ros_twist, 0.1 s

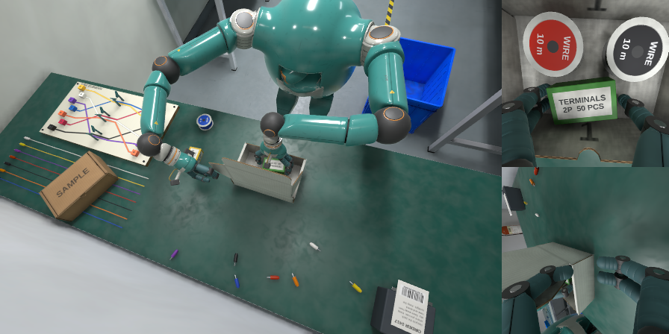R 629 -169 83, -2 70 -71, 0 -71 -70, 30, tips 0 -25 129, 12 23 130, -12 23 131. L 495 6 21, 12 3 -99, 0 -100 -3, 98, tips 0 58 145, 12 -57 147, -12 -57 147. Base. Camera 814 133 824, -33 -24 -91, -35 93 -12

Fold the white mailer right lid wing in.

right_twist: {linear: {x: -0.094, y: 0.003, z: 0.003}, angular: {x: 0.00, y: 0.00, z: 0.00}}
right_gripper: {position: 0.030}
right_thumb: {thumb_x: 0.000, thumb_y: 0.000, thumb_z: 0.000}
right_index: {index_x: 0.000, index_y: 0.000, index_z: 0.000}
right_middle: {middle_x: 0.000, middle_y: 0.000, middle_z: 0.000}
left_twist: {linear: {x: 0.000, y: -0.001, z: -0.024}, angular: {x: 0.00, y: 0.00, z: 0.00}}
left_gripper: {position: 0.098}
left_thumb: {thumb_x: 0.000, thumb_y: 0.000, thumb_z: 0.000}
left_index: {index_x: 0.000, index_y: 0.000, index_z: 0.000}
left_middle: {middle_x: 0.000, middle_y: 0.000, middle_z: 0.000}
cmd_vel: {linear: {x: 0.000, y: 0.000}, angular: {z: 0.00}}
